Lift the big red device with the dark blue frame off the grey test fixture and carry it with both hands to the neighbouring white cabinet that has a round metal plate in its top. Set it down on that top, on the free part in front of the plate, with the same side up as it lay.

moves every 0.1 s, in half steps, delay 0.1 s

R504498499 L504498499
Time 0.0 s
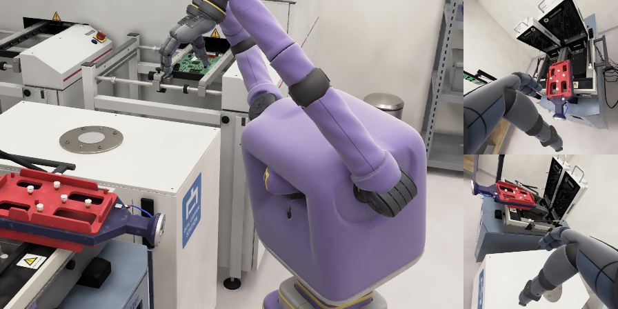C526 R468641690500600500414500449083t517489604i526592607m507592607e515649748 L479613592500600500586500552083t517511604i526408607m507408607e549620580

Lt500502499i500498499m500498499
Lt500508497i500492496m500492496
Lt499514492i500485491m500485491
Lt498516489i500484488m500484489
L506500498t499513489i500486489m500490492
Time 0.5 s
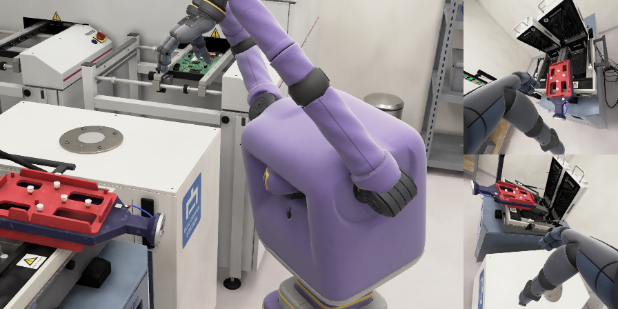C526 R468641690501600500414500449083t517489604i526592607m507592607e515649748 L479613593500600500586500552083t516521600i526398601m507398601e549621581

Lm500492493
hold
Lt501502498
R503496500
R502502499 L503506498e496508498
R499518496e485524496 L499522496e492520486
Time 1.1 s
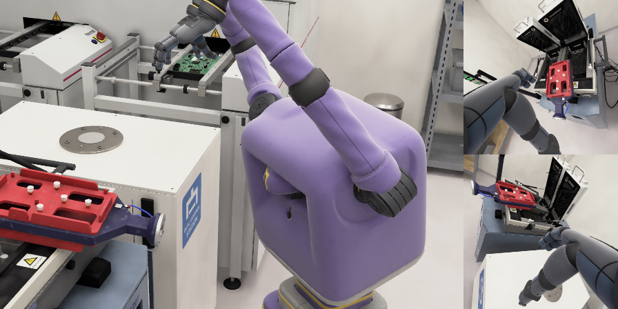C526 R468641690501600500414500449083t517489604i526592607m507592607e515649748 L479613593500600500586500552083t516531591i526387592m507387592e549620580

R496536495e476546495 L498538494e489530471
R498546497502500499500e474558494 L501548494502500499500e489536458
R504546499e476560495 L506548498e489536458
R508538501e479556495 L510540500e492534469
R510526503498500501500e488544494 L512526503e496532491
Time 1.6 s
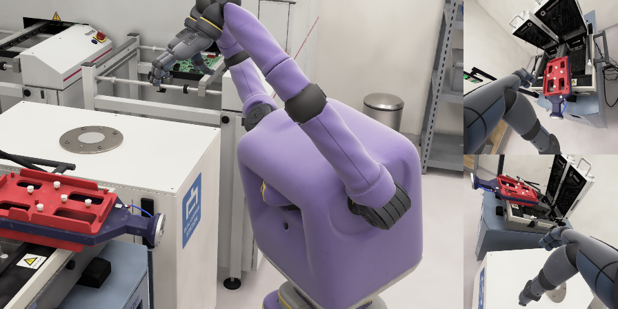C526 R467651689501600501414501449083t517489604i526592607m507592607e509661747 L478624592501600501586499552083t517531591i526387592m507387592e547628571

R510510503e495524494 L512508503498500501500e499522508
hold
hold
hold
hold
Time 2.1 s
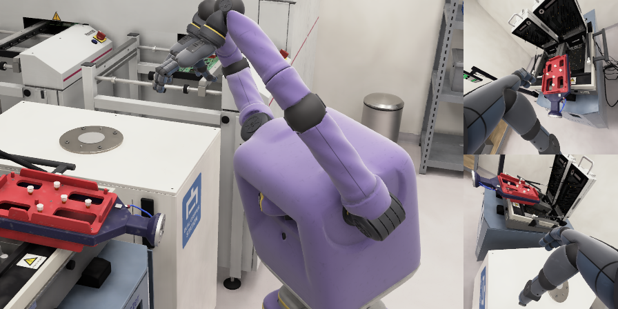C526 R468655690501600500414500449083t517489604i526592607m507592607e508667746 L479627592500600500586500552083t517531591i526387592m507387592e547632570

hold
hold
hold
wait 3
R498508487494498505500t500504501i500495500m500495500e495514504 L502506493505496504500t500498502i500505504m500505504
R494520475488494507500t500511501i500488500m500488500e490528507 L499516486509490509500t500496503
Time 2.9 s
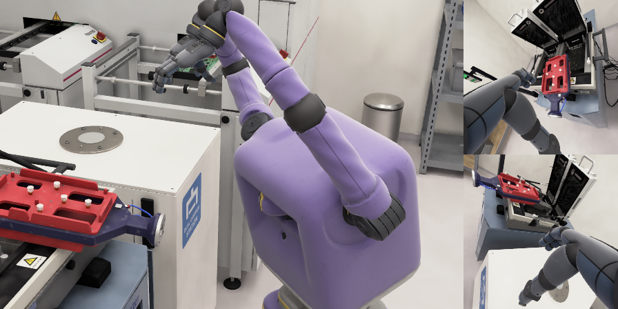C526 R468655690500600499414500449083t517489604i526592607m507592607e508667746 L479628592500600500585500552083t517531591i526387592m507387592e547632570

R489528464483490507500i500488500m500488500e471546504 L496522478510488510500i500505504m500505504e506498441
R487532458480490510500t500506500i500490500m500490500e450562499 L497526475513486511500t500497503i500503503m500503503e512496442
R486534453480490510500t500505500i500495500m500495500e453562497 L498528477514486512500e512500439
R486534446481488511500t500508501i500496500e487538502 L498530477513486515500t500498502e510504439
R484534440481486511500t500503500i500499500e517518510 L498530474515486517500t500499500i500504502m500502501
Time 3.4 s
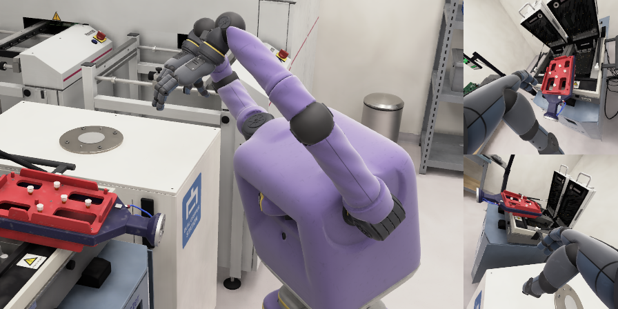C526 R463664678493598482420484443061t517501605i526578607m507578607e500680747 L477635587488599511578503562083t517526595i526393597m507393597e549631554

R480534435480484510500 L499532471516484518500i500501500m500501500
R475538424478480511500 L499538471515482521500
R472534414479478513500 L498542470516482523500i500499499m500499499
R473528408484478512500 L500544470516482525500t500500501
R471520405490478510500 L500544470516484525500
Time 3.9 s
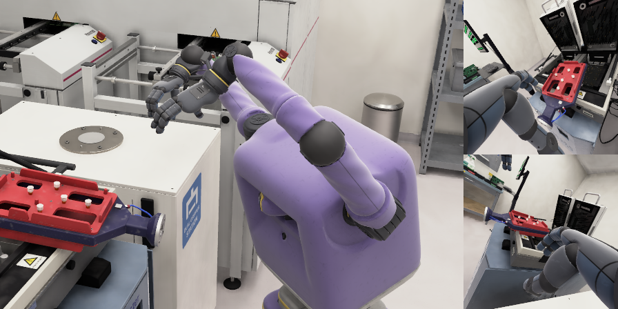C526 R456674657488592462434464434058t517503605i526577607m507577607e500684747 L475646579467592521566507575083t517526595i526394597m507394597e553635537

R469514404494478509500 L500544473517484527500
R468506402499478506500 L500544473517484527500e518516457
R469496404504480505500 L500544473516484525500e518512467
R471490402506480505500e401524381 L501544474516484525500e514516468
R470490401511478505500e419504378 L501546474516484525500
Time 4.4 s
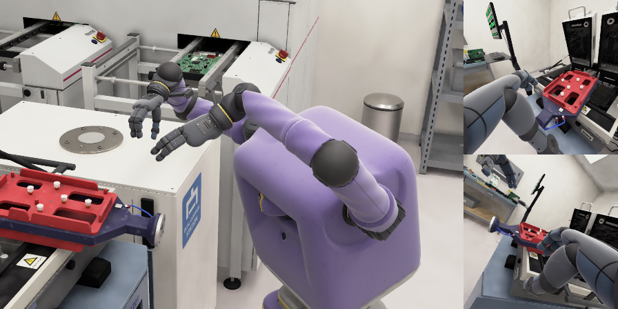C526 R446677630491591459451460423058t517503605i526577607m507577607e470694726 L473658572441576526551510586083t517525596i526394597m507394597e559639524

R468486402514478505500 L502544476514484527500
R469486399515480504500 L501546477516484528500
R467486400518480504500 L501546477516486528500
R465488401518480504500 L501546477516486528500
R465490401518482504500 L500548480516484528500e479530488
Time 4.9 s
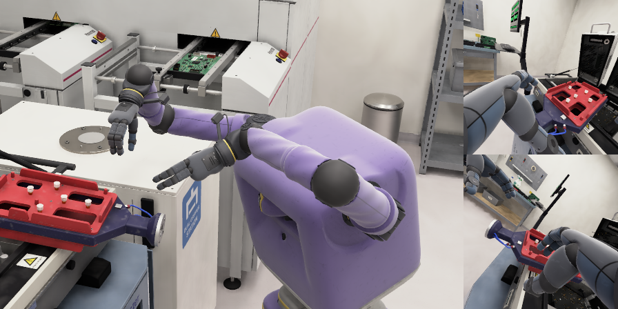C526 R436675602496596472470472409058t517503605i526577607m507577607e453691692 L471671565420554525535509593083t517525596i526394597m507394597e559646516

R464494403517484507500 L499550481516484525500
R462500407516486508500 L500548483516484525500
R461506409514488509500 L498548484514484527500
R463510418513490511500 L497544485512486523500
R467514428511492512500 L496542488511486522500
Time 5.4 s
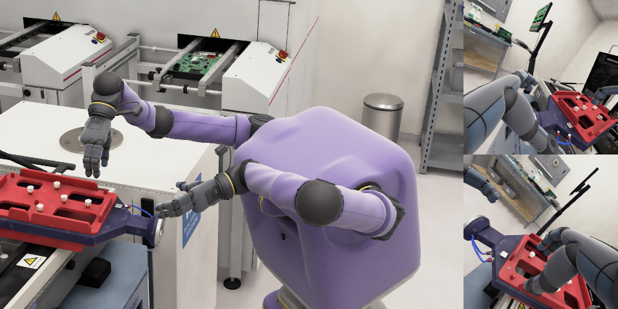C526 R426676576494599487485486402058t517503605i526577607m507577607e454680661 L470685559406529518519503598083t517525596i526394597m507394597e551656514

R471516440507494512500e531468428 L499534491510488517500e471532508
R479512458504496509500 L499524496507492512500e480514510
R488504477502498506500 L500514497503494508500e485508511
R496502491 Le492506506
R500502500
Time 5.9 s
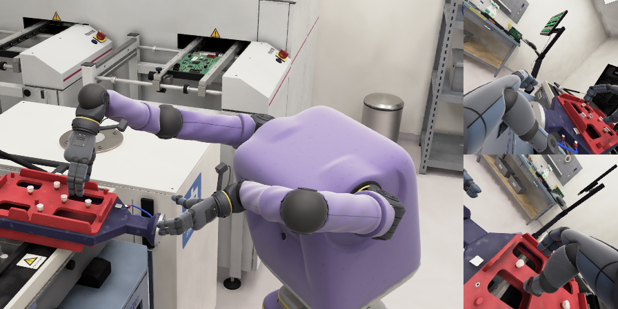C526 R419679564487599493491492401058t517503605i526577607m507577607e461672643 L469692557402516511511499599083t517525596i526394597m507394597e545662516

L501498502
hold
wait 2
R505496504 L503496500
L503494500
R505496504
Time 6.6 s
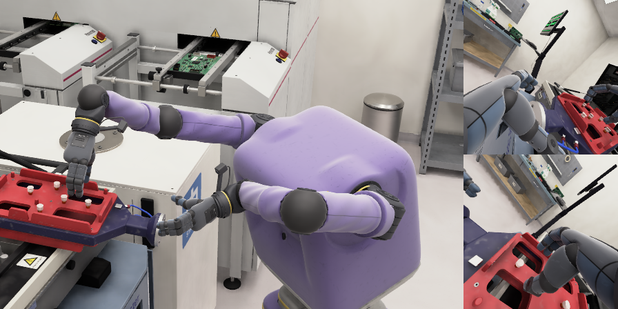C526 R419679564487599493490491401058t517503605i526577607m507577607e461672643 L469692557402516511511499599083t517525596i526394597m507394597e544662516

hold
hold
R501514504 L494508499e496494508
R495532506 L487522499e489492518
R492548506 L483532500e483504515
R492554503 L483536500
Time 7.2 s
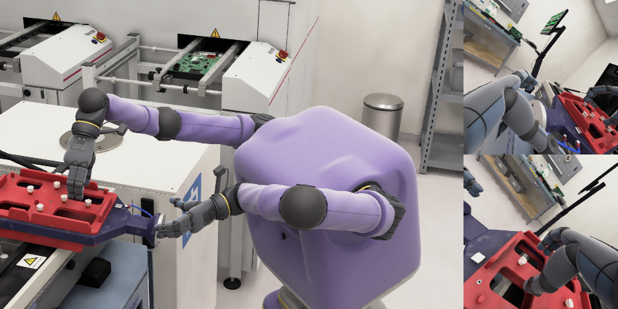C526 R419683565487599493490491401058t517503605i526577607m507577607e460675645 L467694557402516511511499599083t517525596i526394597m507394597e543660518

R496550501 L487532502
R499540498t500507500i500494500m500494500 L491528504t500497502i500505504m500505504
R499530498t500504500i500498500m500499500 L494522502t500488507i500511508m500511508
R500522500t501518499i500489498m500494499 L496514501i500511508m500511508
R503510500t500505500i500495500m500495500 L498506501i500512506m500512506
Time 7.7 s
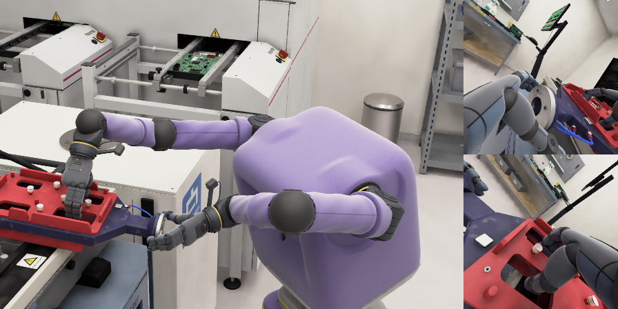C526 R416696564487599493490491401051t517507605i526574607m507574607e457684648 L463703557402516511511499599083t517522598i526398601m507398601e539665520

Rt500504500i500495500m500495500 Lt500495503i500513503m500513503
Rt499500500i500496500m500496500 Li500513501m500513501
Rt500512498i500492498m500496499 Lt500494502i500505500m500505500
Rt500503500i500496500m500496500 Lt500495502i500498500m500505500
Rt500503500i500496500m500496500 Lt501500500m500505500
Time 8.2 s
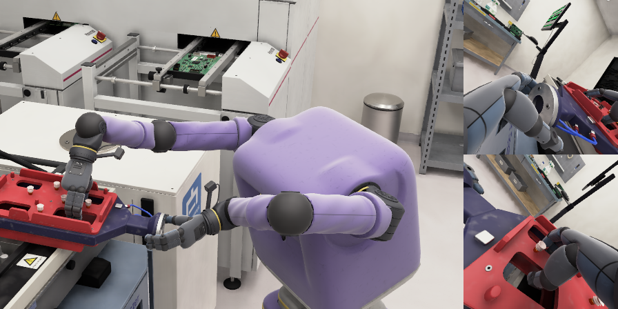C526 R416697564487599493490491401034t517516605i526566606m507566606e456685648 L463704557402516511511499599081t516512604i526415606m507415606e538666520

Rt500501501i500496501m500496501
Lm500505500
Rt500503500i500496500m500496500
Rt500504500i500495500m500495500
Ri500495500m500495500
